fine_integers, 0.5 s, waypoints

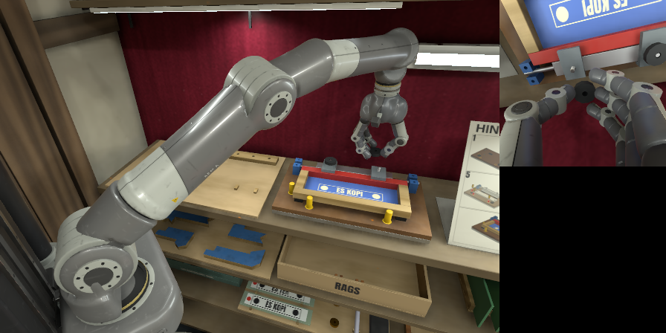R 809 15 137, 11 3 -99, -40 92 -2, 28, tips 0 -23 175, 30 17 176, 0 28 179, -30 18 176. Camera 116 -448 582, 42 73 -54, 85 -52 -5
80936,1463,13650,-6232,29665,87,2824,0,-2332,17524,3034,1711,17615,0,2822,17891,-3034,1813,17650

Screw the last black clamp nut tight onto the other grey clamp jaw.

82249,157,12074,-7340,30121,-174,1326,0,-1529,17284,3034,1743,17622,0,1429,17494,-3034,1846,17655
